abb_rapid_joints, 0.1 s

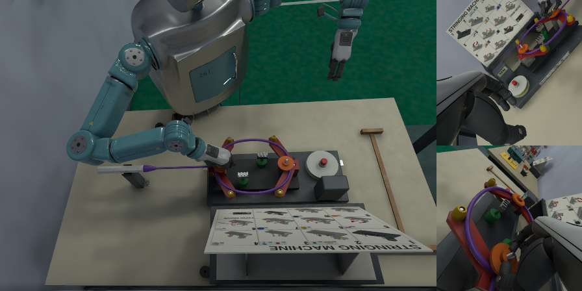R joints 65 63 -57 130 67 -65 17, 447 -187 157, 3 -1 -100, 70 71 1, 9, tips 18 30 106, 18 63 108, 6 44 63. L joints 102 85 -76 125 100 -66 -2, 427 300 265, 0 0 -100, -73 68 0, 37, tips 15 -21 124, 24 -72 125, 6 -73 125. Torso joints 246. Base. Camera 777 -336 972, -43 20 -88, 56 82 -9
T_ROB_R: MoveAbsJ [65.4,62.6,-57.0,129.9,66.7,-65.2,17.4], vmax, fine, tool0;
T_ROB_R: g_MoveTo 8.6;
T_ROB_R: Set_thumb [17.5,30.1,106.2];
T_ROB_R: Set_index [17.7,63.2,107.7];
T_ROB_R: Set_middle [6.3,44.4,62.6];
T_ROB_L: MoveAbsJ [101.8,85.1,-75.6,125.1,100.5,-65.7,-1.9], vmax, fine, tool0;
T_ROB_L: g_MoveTo 36.6;
T_ROB_L: Set_thumb [14.8,-21.0,124.3];
T_ROB_L: Set_index [23.7,-72.4,125.5];
T_ROB_L: Set_middle [6.5,-72.8,125.0];
Set_torso [246.5];
Set_base [0.0,0.0,0.0];

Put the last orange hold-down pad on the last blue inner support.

T_ROB_R: MoveAbsJ [64.8,62.6,-57.3,129.8,65.9,-64.6,17.4], vmax, fine, tool0;
T_ROB_R: g_MoveTo 6.8;
T_ROB_R: Set_thumb [17.5,30.1,105.7];
T_ROB_R: Set_index [17.7,62.7,107.2];
T_ROB_R: Set_middle [6.3,44.4,62.5];
T_ROB_L: g_MoveTo 37.0;
T_ROB_L: Set_thumb [14.9,-21.0,124.3];
T_ROB_L: Set_middle [6.4,-73.1,125.5];
Set_base [-0.1,-0.2,0.0];
